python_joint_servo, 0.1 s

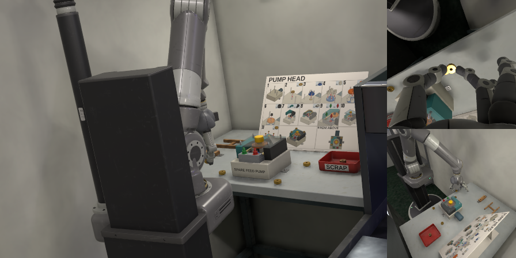R joints 14 21 38 117 -32 55 -28, 494 154 74, 0 0 -100, 66 75 0, 18, tips 0 -22 175, 30 108 169, 0 19 177, -30 108 169. Torso joints 654. Camera -987 -661 597, 84 48 -24, 46 -87 -16
arm.servo_j([0.236, 0.367, 0.667, 2.049, -0.567, 0.958, -0.494])
arm.gripper.move(0.018)
arm.move_thumb(0.000, -0.022, 0.175)
arm.move_index(0.030, 0.108, 0.169)
arm.move_middle(0.000, 0.019, 0.177)
arm.move_ring(-0.030, 0.108, 0.169)
torso.move(0.654)

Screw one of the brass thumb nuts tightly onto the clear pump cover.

arm.servo_j([0.339, 0.336, 0.755, 2.014, -0.568, 1.052, -0.916])
arm.gripper.move(0.003)
arm.move_thumb(0.000, -0.013, 0.172)
arm.move_index(0.030, 0.100, 0.174)
arm.move_middle(0.000, 0.006, 0.173)
arm.move_ring(-0.030, 0.100, 0.175)
